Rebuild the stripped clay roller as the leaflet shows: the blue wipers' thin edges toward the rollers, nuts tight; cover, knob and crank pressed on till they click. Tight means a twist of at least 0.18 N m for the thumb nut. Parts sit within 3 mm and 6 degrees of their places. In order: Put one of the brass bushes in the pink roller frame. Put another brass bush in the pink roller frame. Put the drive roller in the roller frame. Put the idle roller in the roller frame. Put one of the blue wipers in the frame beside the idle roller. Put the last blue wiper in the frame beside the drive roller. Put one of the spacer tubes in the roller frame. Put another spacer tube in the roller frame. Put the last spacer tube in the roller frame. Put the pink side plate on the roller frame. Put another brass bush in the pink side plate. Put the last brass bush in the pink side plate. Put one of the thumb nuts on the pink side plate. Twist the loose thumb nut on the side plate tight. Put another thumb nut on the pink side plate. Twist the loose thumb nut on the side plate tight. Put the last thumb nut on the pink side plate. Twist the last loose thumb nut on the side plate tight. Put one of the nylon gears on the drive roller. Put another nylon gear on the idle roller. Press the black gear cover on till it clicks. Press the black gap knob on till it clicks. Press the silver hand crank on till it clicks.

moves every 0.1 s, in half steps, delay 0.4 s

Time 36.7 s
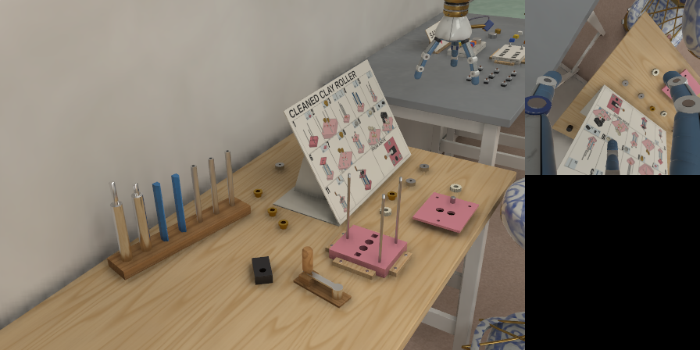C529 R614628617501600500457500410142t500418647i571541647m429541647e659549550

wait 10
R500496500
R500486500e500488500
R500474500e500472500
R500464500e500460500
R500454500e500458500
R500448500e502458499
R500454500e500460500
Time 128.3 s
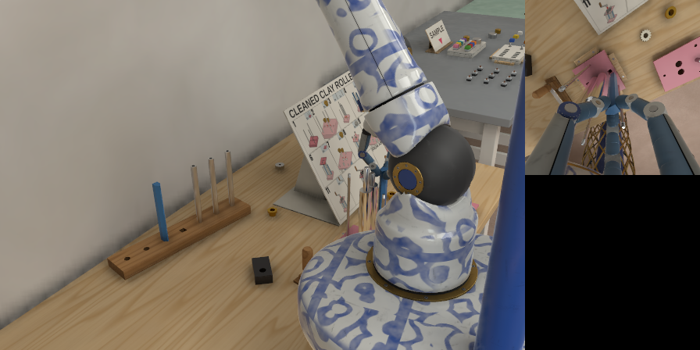C529 R554644518500600500599500489010t500488646i511506646m489507647e517527469

hold
hold
hold
R502500499
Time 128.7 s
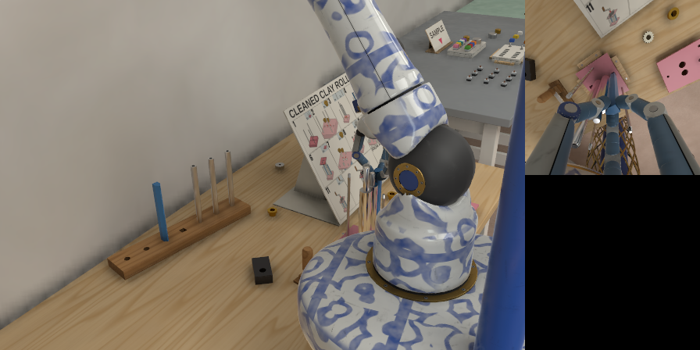C529 R551645519500600500599500486009t500488646i511507646m489507646e515529469

R502504499
R502506499
R500508500
R500510500
R500510500
R500508500
R500508500
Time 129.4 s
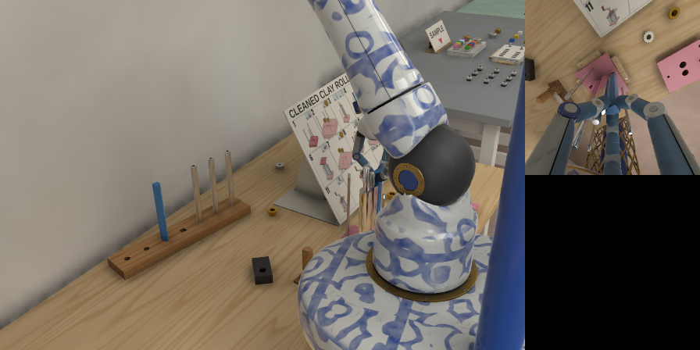C529 R552645519500600500599500486009t500488646i511507646m489507646e515529470

R500510500
R500510500
R500510500
R500508500
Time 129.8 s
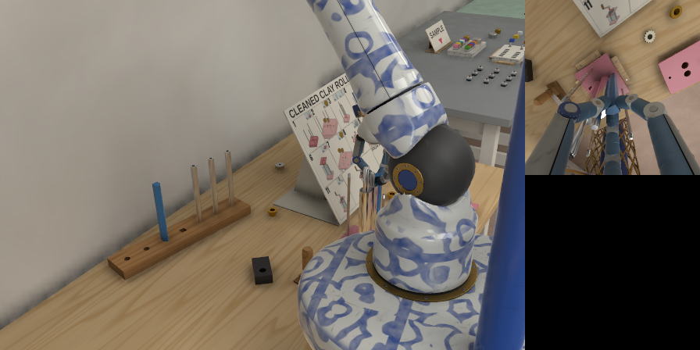C529 R552648519500600500599500486009t500488646i511507646m489507646e515530471

hold
hold
Rt500508496i490494494m511494494
Rt500501500i499500500m501500500
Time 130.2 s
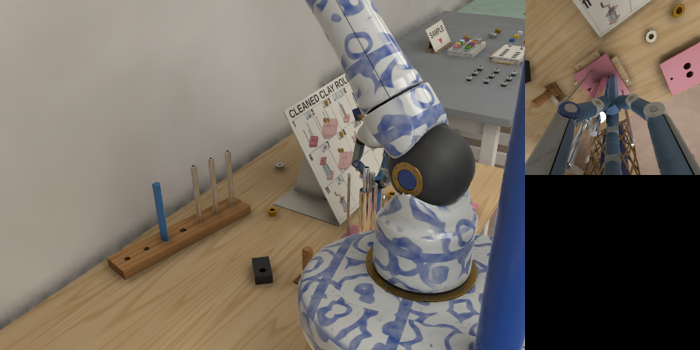C529 R552650519500600500599500486009t500488646i511507646m489507646e515531472

Rt500499500i501500500m499500500
Rt500498500i501501500m499500500
Rt500498499i501501499m499501499
Rt500497500i502501500m498501500
Rt500494500i505503500m495503500
Rt500495500i504502500m496502500
Rt500497500
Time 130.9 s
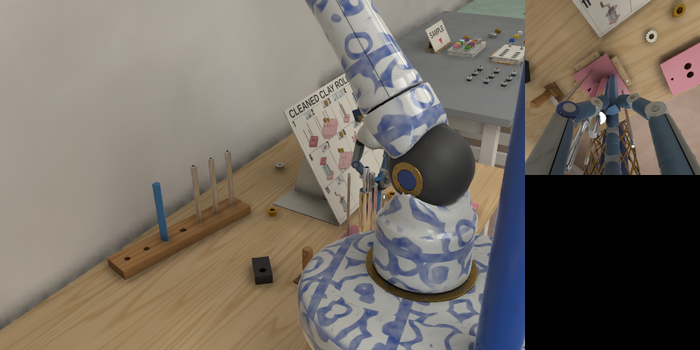C529 R552650519500600500599500486014t500486646i513508647m487508647e515531473

Ri501500500m499500500
hold
hold
hold
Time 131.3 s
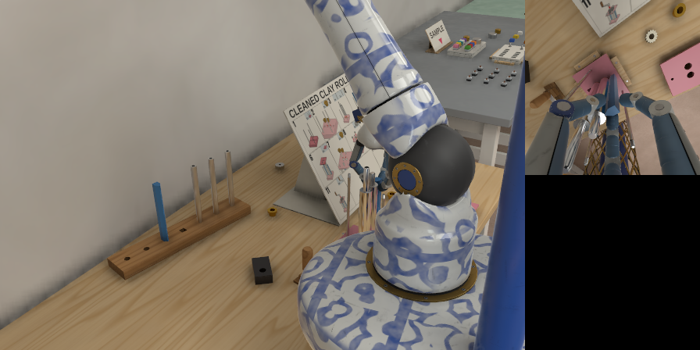C529 R552650519500600500599500486023t500481646i517510646m483510647e515531473

R502478499
R502454499
R499444498
R500444500
R501442502
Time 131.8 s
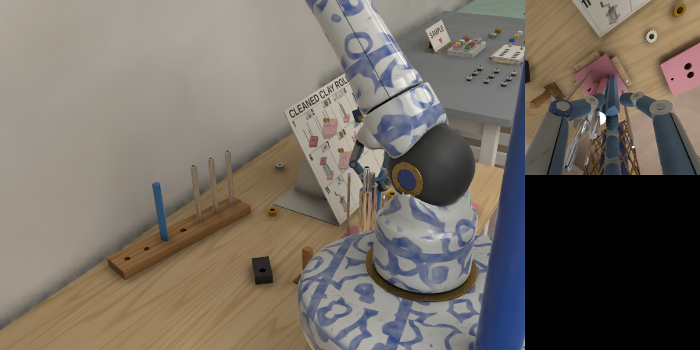C529 R552649519500600500599500486024t500480646i518510646m482510647e515530472

R494442502498498499500t500497500i502502500m498502500
R469448501498490499500
R442460503500480500500t500497500
R416482505500472500500t500497500i503501500m497501500e476496468
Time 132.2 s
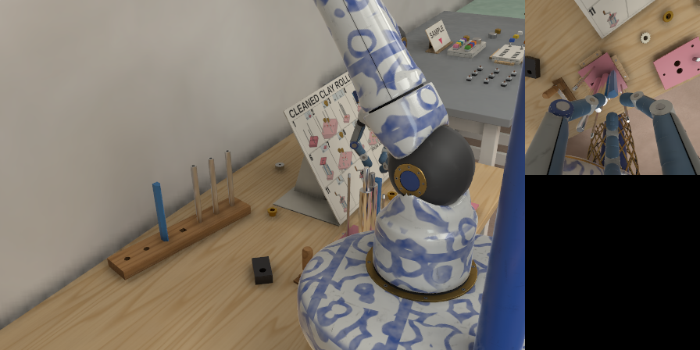C529 R552638519500600501599500486024t500480646i518510646m482510647e516526466

R397502504498466501500i502501500m498501500e466506477
R390512504498464501500e466510483
R393514506501464502500
R393514506501464502500
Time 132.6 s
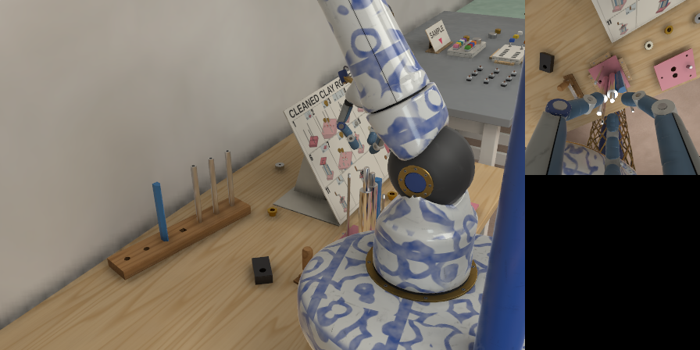C529 R543627519500600501600500497029t500477646i519512646m481511647e515521457

R392516504501464502500
R390516504501464502500
R393514506501464502500
R393514506501464502500
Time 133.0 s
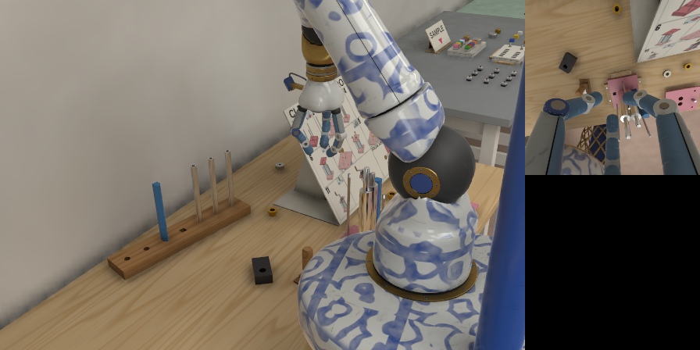C529 R519630521501600500597499524033t500475647i521512647m479512647e508523453

R393514506501464502500
R393514506501464502500
R393516506501464502500
R393516506501466502500
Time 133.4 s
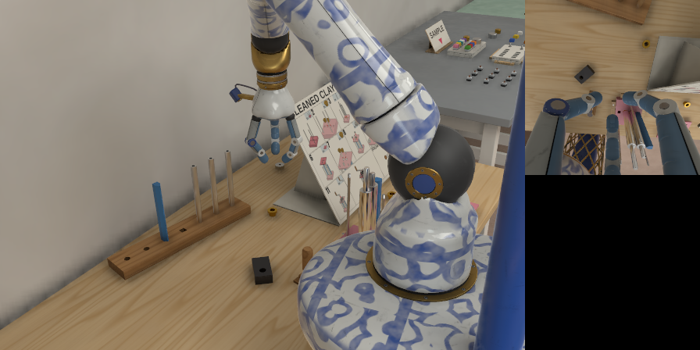C529 R495633522501600500587499550033t500475646i521512647m479512647e500528452

R391514506501466504500
R392514508501464504500e465552515
R394514507501464502500
R395516507501466502500
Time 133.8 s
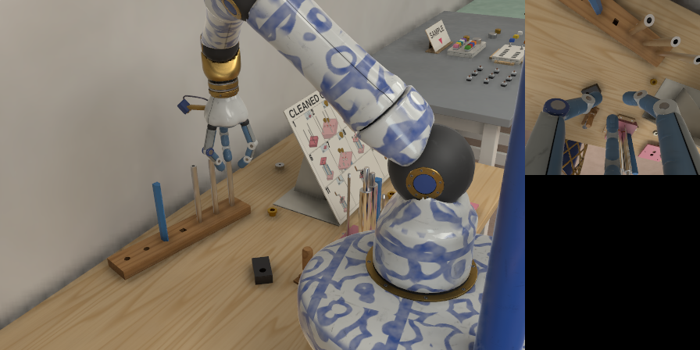C529 R471637523501600500570499571033t500475647i521512647m479512647e493535453

R404516508501468504500
R429520507501476504500
R456522505501484504500
R480514504
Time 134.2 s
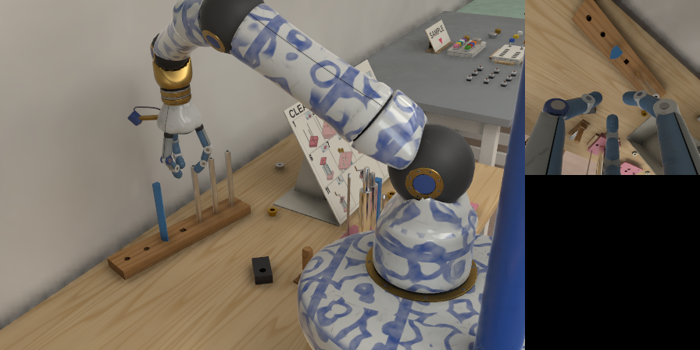C529 R447640524501600500549500587033t500475647i521512647m479512647e485547456

R494504502
hold
R501498502500500500500
R501500502
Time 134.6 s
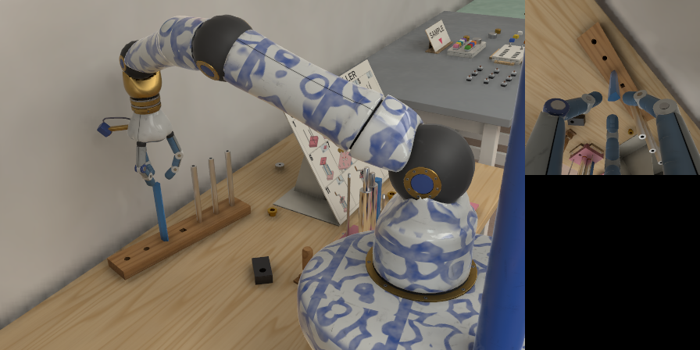C529 R434644525501600500533500594033t500475647i521512647m479512647e481559461

hold
R500502500
R500514500500498500500
R499526502
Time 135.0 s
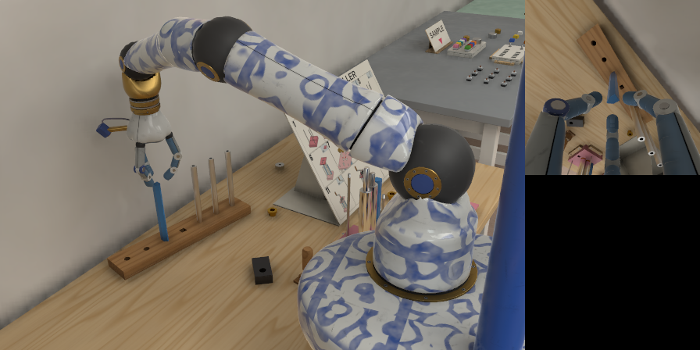C529 R433644525500600500533500594033t500475647i521512647m479512647e480559462

R499528502
R501522502
R502512499
hold
R500500500
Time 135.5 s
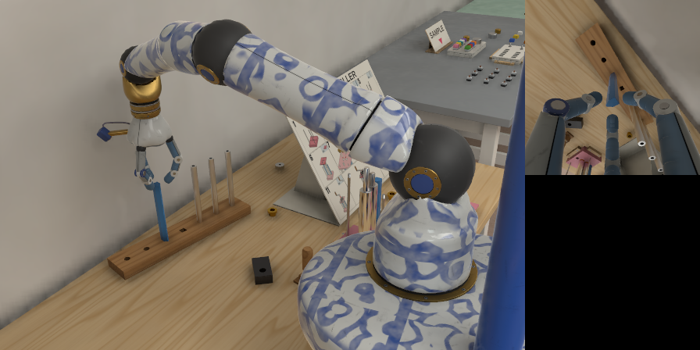C529 R433647525500600500532500595033t500475647i521512647m479512647e480561462

Rt500503500i498499500m502499500
Rt500505500i496498500m504498500
hold
Rt500505500i496497500m504497500
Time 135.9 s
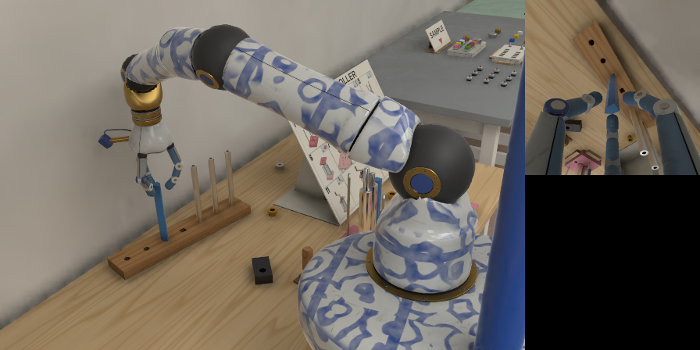C529 R433651525500600500533500595033t500475647i521512647m479512647e480563463

Rt500505500i496497500m504497500
Rt500505500i496497500m504497500
Rt500505500i495498500m505498500
Rt500505500i495498500m505498500
Rt500505500i495498500m505498500
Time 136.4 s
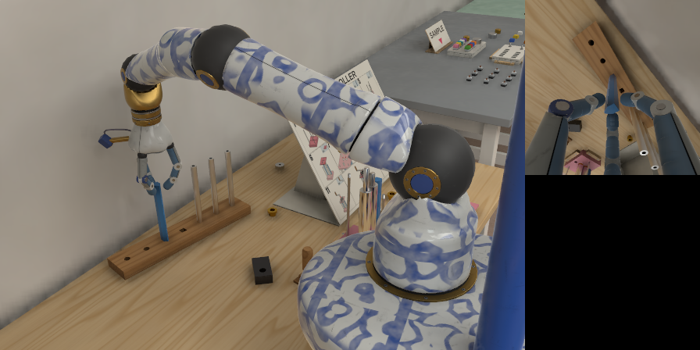C529 R433651525500600500533500595024t500480646i518510647m482510647e480563463

Rt500502499i496498498m504498498
Rt500508495i489493493m511493493
Rt500513492i482489488m518489488
Rt500516491i480488486m520488486
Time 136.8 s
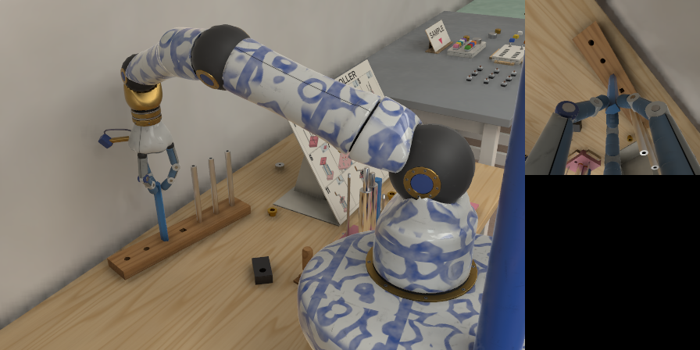C529 R433651525500600500533500595014t500486647i513508647m487508647e480563463

Rt500515492i481489487m520489487
hold
hold
R500484500
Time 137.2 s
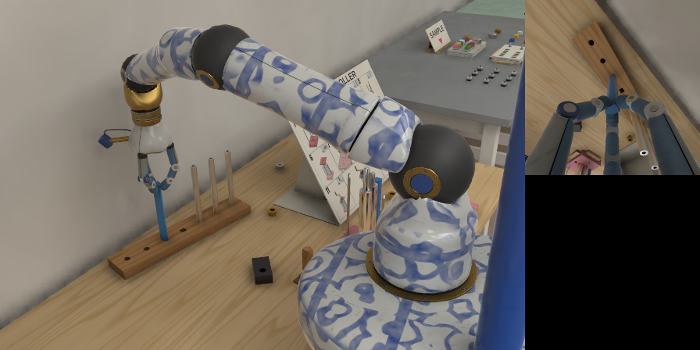C529 R433651525500600500533500595010t500488646i512507646m488506646e480563463

R500466500500498500500
R506454498500496500500
R518452497500492500500
R547458490500476500500
R576468483500460500500
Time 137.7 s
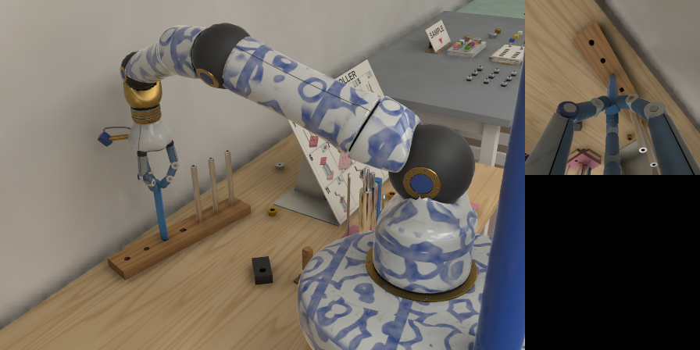C529 R433648525500600500532500595010t500488646i511507646m488506646e480562463

R594480478500452500500
R602492477499450498500e543430476
R604498477499448498500e545438482
R604498479499448498500
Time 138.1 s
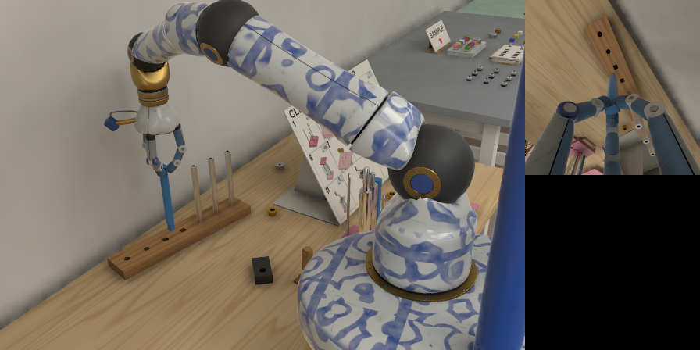C529 R441639524500600500520500598010t500488646i511506646m488506646e483553460

R604498479499448498500
R602498479499448498500
R604498479499446498500
R604498479499446498500
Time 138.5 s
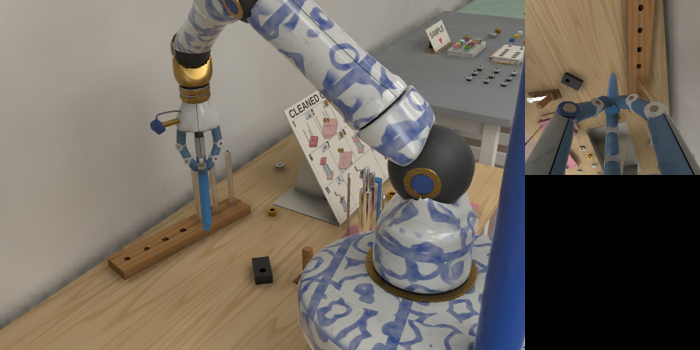C529 R463637519499600500482500598010t500488646i511506646m488506646e493536455

R604498479500448500500
R605498481500448500500
R605498481501448498500
R602498479501448498500
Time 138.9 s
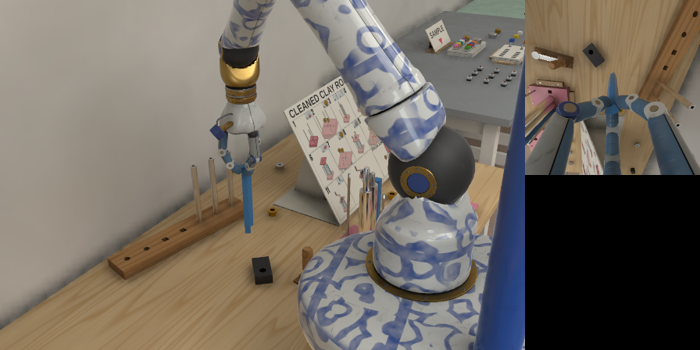C529 R485637514499600500445500584010t500488646i511506646m488506646e506525454

R604498479499448498500
R603500481499448498500
R597510483499450498500
R587522484499456498500
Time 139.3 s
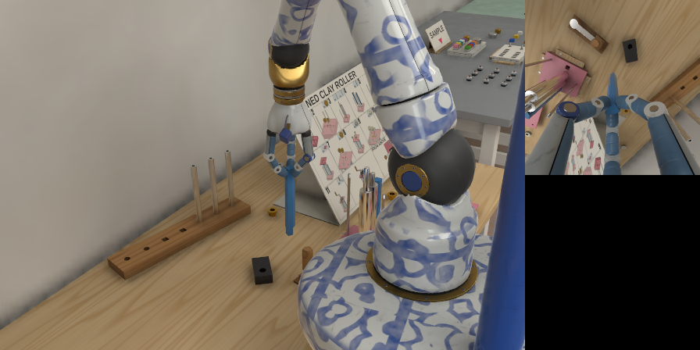C529 R508637510499600501417499556010t500488646i511507646m488506646e521517453

R559532488499472498500
R530534495501486498500
R510522499
hold
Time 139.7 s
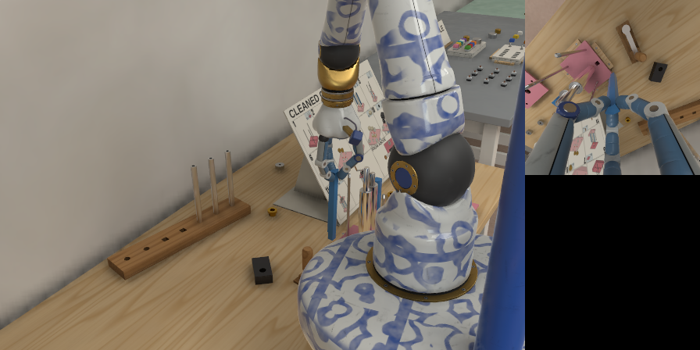C529 R530638505499600500402499521010t500488646i511506646m488506646e533513452

hold
hold
R508504498499500498500
R515506495
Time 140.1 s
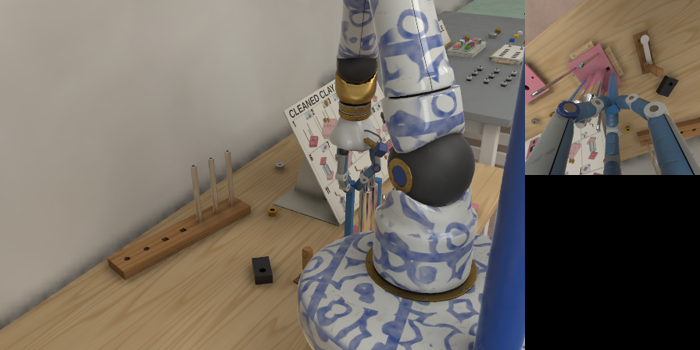C529 R536644504500600500401500511010t500488646i511507646m488506646e535514456

R517506495499498498500
R515504495
R510502497499500498500
hold
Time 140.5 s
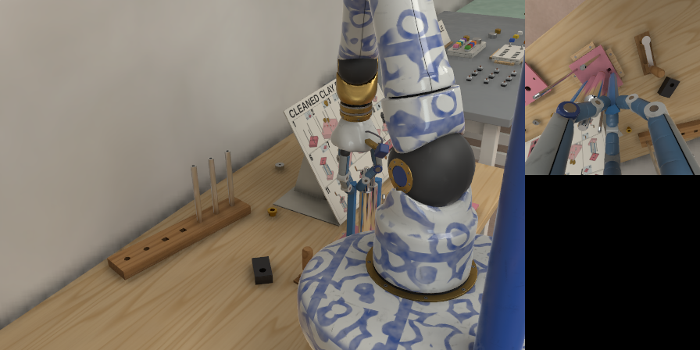C529 R538644504501600500401501511010t500488646i511507646m488506646e535514457

R500500500
hold
hold
R500500500
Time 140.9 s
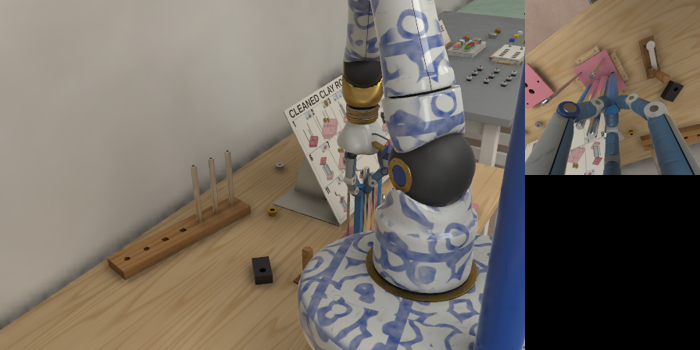C529 R540645503502600500401502510010t500488646i511507646m488506646e536515457

hold
R500504500
R500508500
R500510500
R500510500500502500500
R500510500
R500510500
R502510499
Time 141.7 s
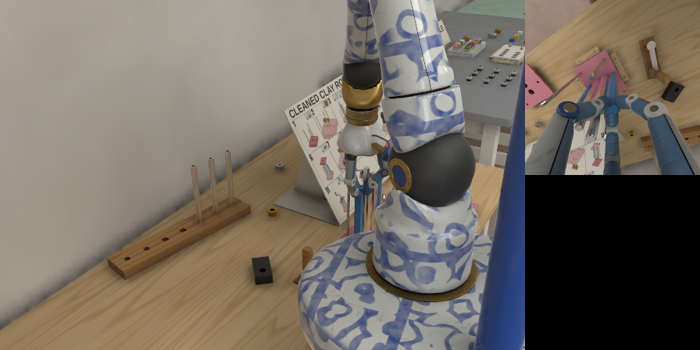C529 R540646503502600500401502510010t500488646i511507646m488506646e535515458

R500510500i482489488m520490488
R500512500
R500510500
hold
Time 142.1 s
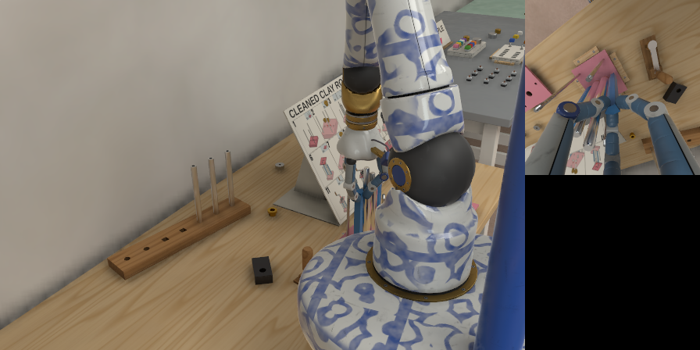C529 R540648503502600500401502511010t500488646i511507646m488506646e535516460

R500500500
hold
hold
hold
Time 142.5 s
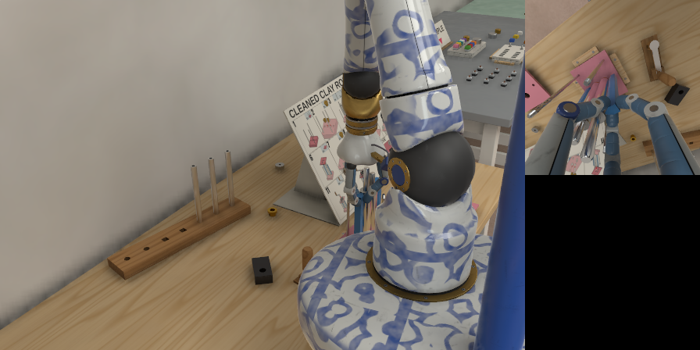C529 R540651503502600499401502511010t500488646i511506646m489506646e534517462

hold
hold
Rt500510495i488492493m513493493
Rt500502499i497498499m503498499
Rt500499500i501500500m499500500
Rt500499500i501501500m499501500
Rt500498500i501501500m499501500
Rt500498500i502501500m498501500
Rt500495500i504502500m496502500
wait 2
Ri501501500m499501500
Rt500499500
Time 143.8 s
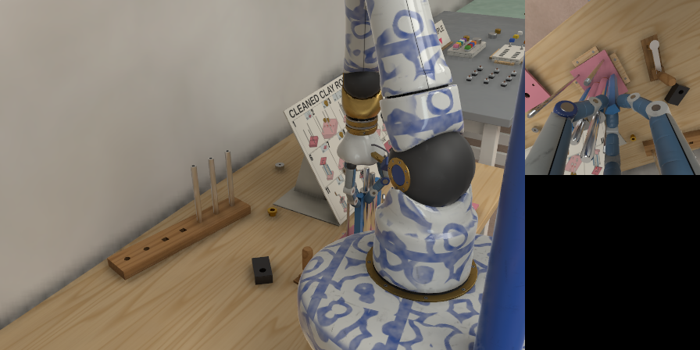C529 R540651503502600500401502511016t500484646i514508647m486508647e534517462

hold
hold
hold
R500478500
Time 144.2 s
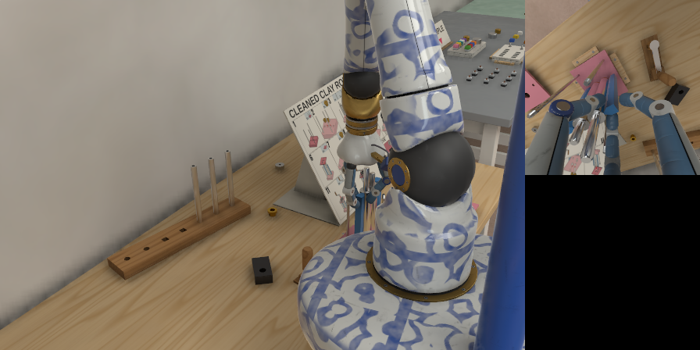C529 R540651503502600500401502511023t500481646i517510647m483509647e534517462

R500458500
R499448498
R500446500
R500446500
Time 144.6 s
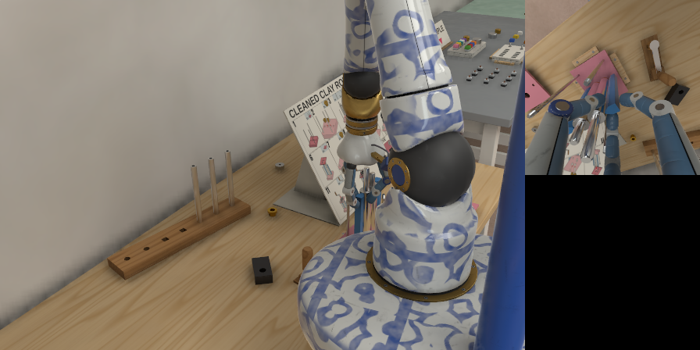C529 R540650503502600499401502511023t500480646i517510647m483510647e534517462

R498448501t500498500i502501500m498501500
R483448507500502500500
R465452517500506500500
R439472527498512501500
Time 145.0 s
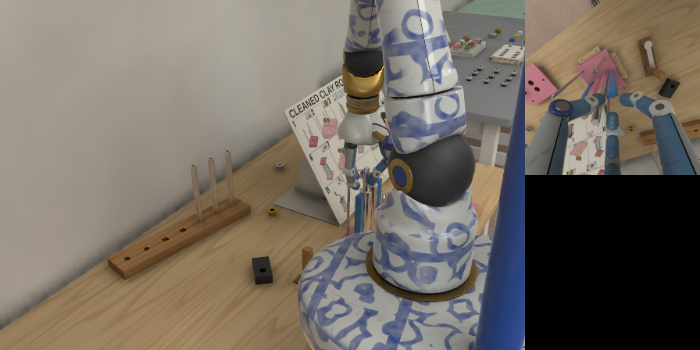C529 R540638503502600500401502511024t500480646i517510647m483510647e537512453

R417496536498514501500
R406510541500516500500
R406516541501518502500
R406518541501518502500
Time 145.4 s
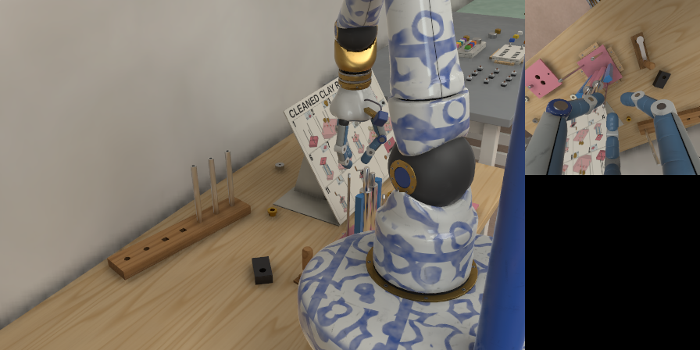C529 R535628505502600500401502514027t500478646i519511647m481511647e539510445

R408518541501516502500
R408516541501516502500
R406516541501518504500
R406518541501518504500
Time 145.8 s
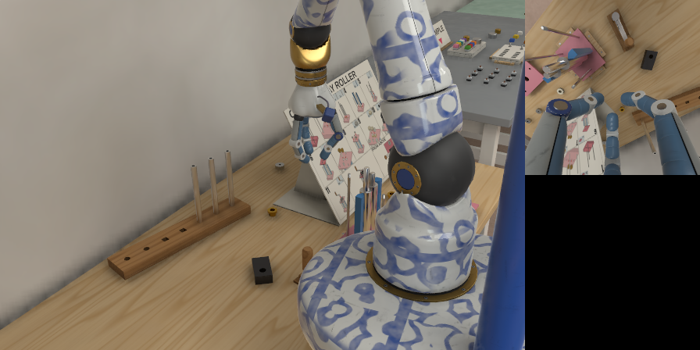C529 R515630514502600499404502527028t500478646i519511647m481511647e530514452

R406518541501516502500
R406518541502516501500
R407518543502518501500
R407518543501518504500e446564527
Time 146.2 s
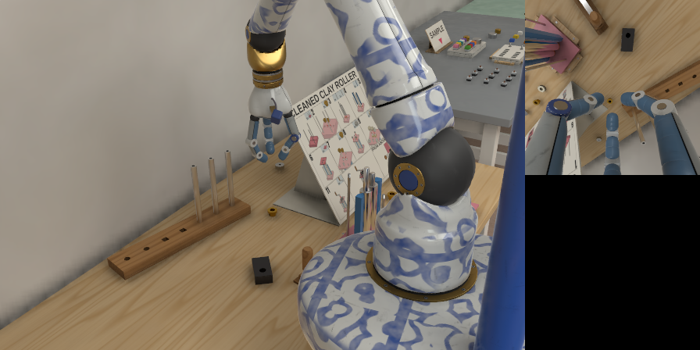C529 R494633523501600499408502539028t500478646i519511647m481511647e518522460

R408518543501518504500
R412518541501516502500
R420520539501514502500
R440524529503512503500
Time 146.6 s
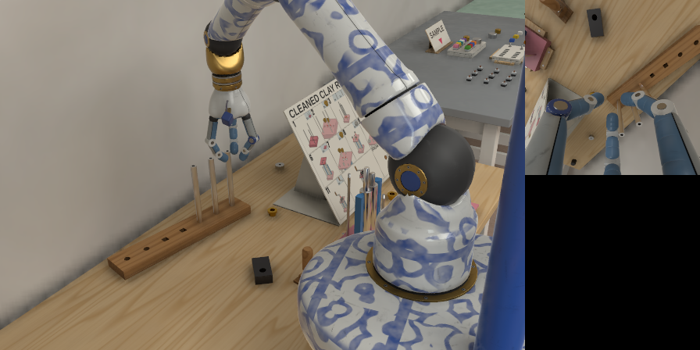C529 R474637532502600499414502551028t500478646i519511647m481511647e505533467

R464524519503508503500
R484514509
hold
hold
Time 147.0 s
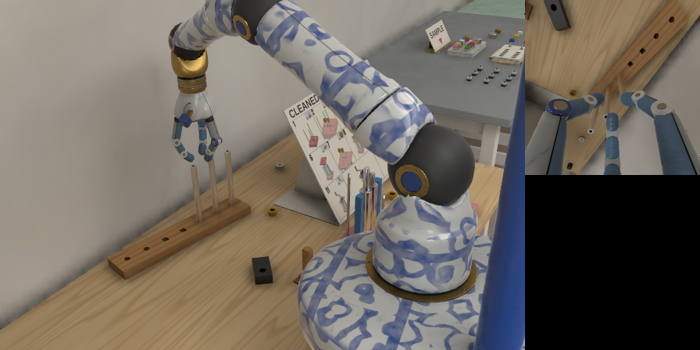C529 R455641540501600499420502560028t500478646i519511647m481511647e495550474

hold
R501520502
R501542502
R501554502
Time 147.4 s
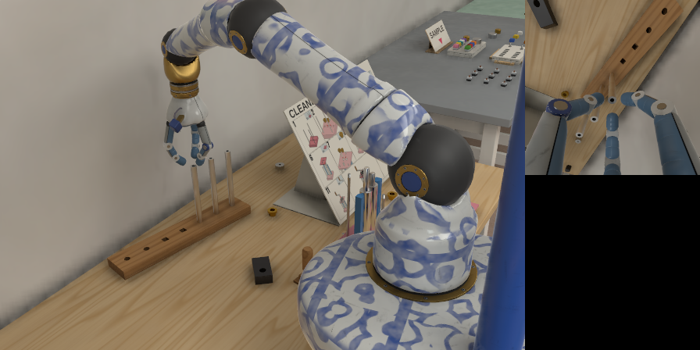C529 R452643542500600500421500562028t500478646i519511647m481511647e493556476

R501558502
R501556502
R500552500
R500542500
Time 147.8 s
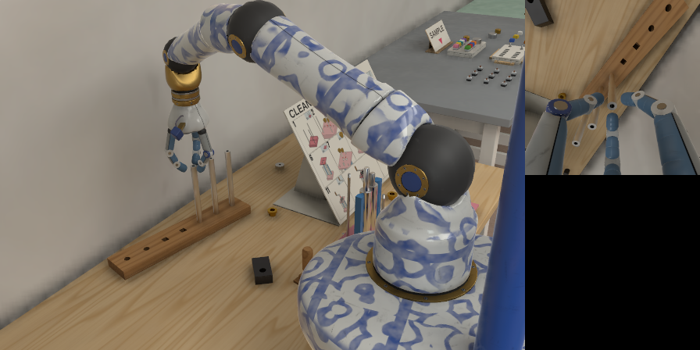C529 R452649542500600500421500562028t500478646i519511647m481511647e493557477

R500530500
R500516500
hold
hold
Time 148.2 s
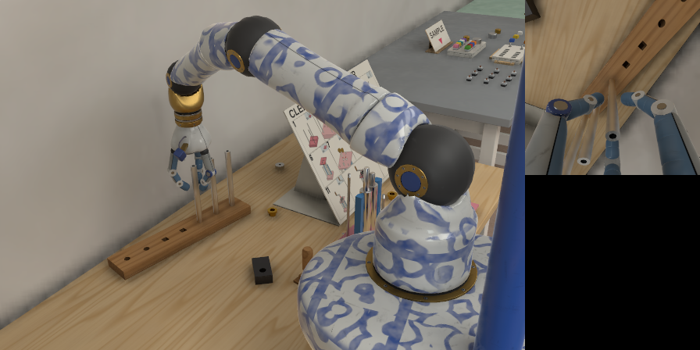C529 R452661542500600500421500562028t500478646i519511647m481511647e491564479

Rt500505500i496498500m505497500
hold
Ri496498500
Rt500505500i496497500m505497500
Ri496497500m505497500
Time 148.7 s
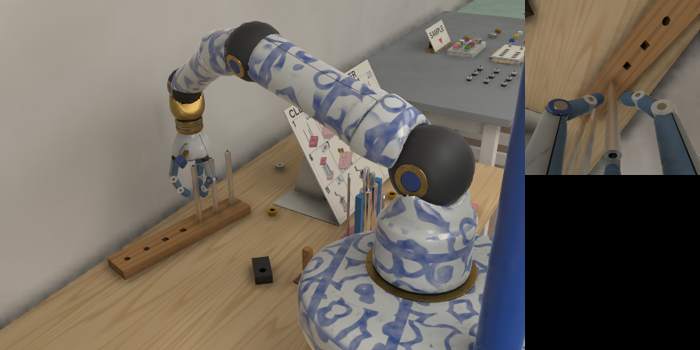C529 R452664542500600500421500562028t500478646i519511647m481511647e491566480

Rt500505500i496497500m505497500
Rt500505500i495498500m505497500
Rt500502499i496499498m504498498
Rt500506496i490495494m510494493
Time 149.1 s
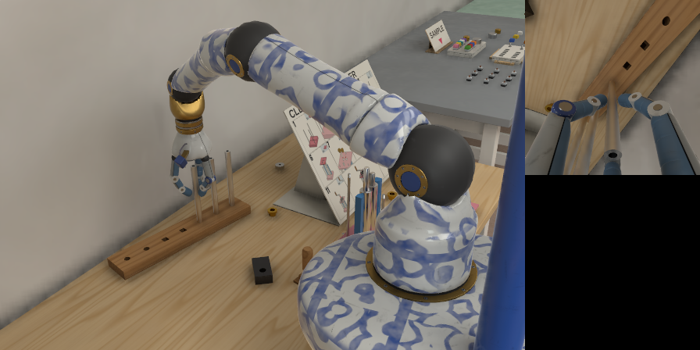C529 R452664542500600500421500562017t500484646i515509647m486508647e491566480

Rt500511493i485491490m516491489
Rt500513493i484491490m517491489
Rt500512494
hold
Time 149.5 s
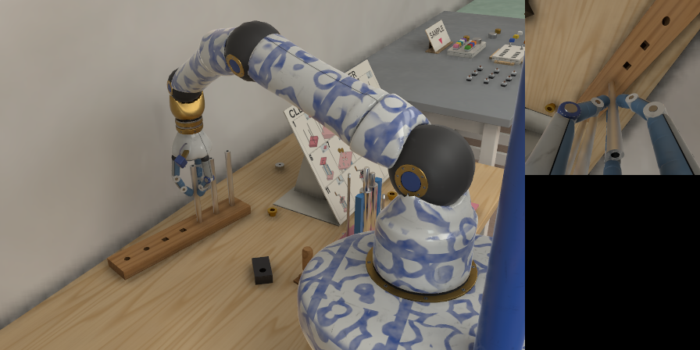C529 R452664542500600500421500562011t500487647i512507648m489506648e491566480

Rm516491490
hold
R500490500
R500474500
R500462500
R500458500
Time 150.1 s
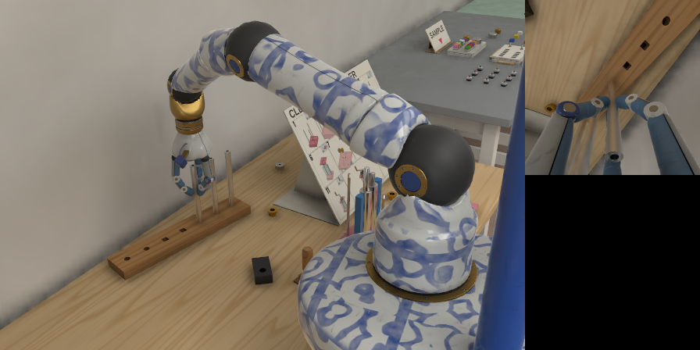C529 R452664542500600500421500562008t500488646i511506646m490505646e491566480

R505450496
R514436490
R530428476500502500500
R553430461499504498500i485490490
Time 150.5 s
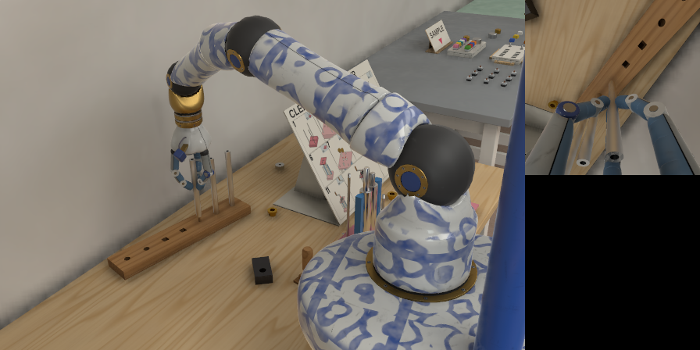C529 R452659542500600500421500562008t500488646i511506646m490505646e492563479

R572442447498506499500
R582458441e536414447
R588470438499504498500e540420446
R589474435499506498500e547428450
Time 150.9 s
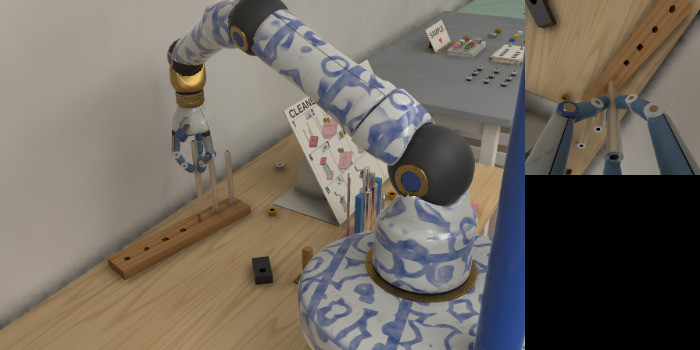C529 R455646540499600501422499562008t500488646i511506646m490505646e494552475

R589476435498506499500
R591476437497506497500
R590476437499506496500
R590476437499506498500
